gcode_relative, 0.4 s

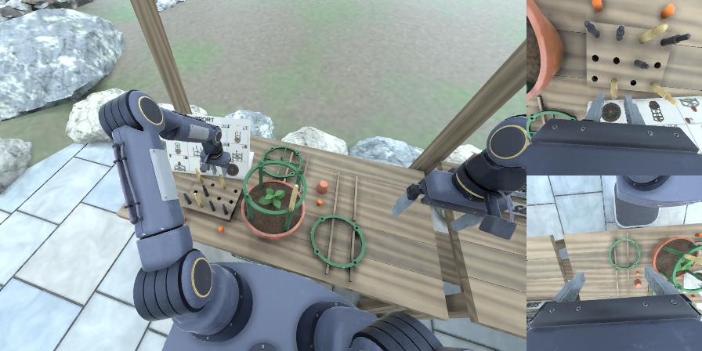R 320 -259 483, 0 0 -100, 0 100 0, 110. L 513 353 162, 0 0 -100, -1 100 0, 36. Base. Camera 42 20 900, 56 16 -81, 28 -96 0

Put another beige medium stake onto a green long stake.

T2 G91 G1 X0.3 Y-0.7 Z-50.5 A0.1 B-0.2 C-0.5 S35.8
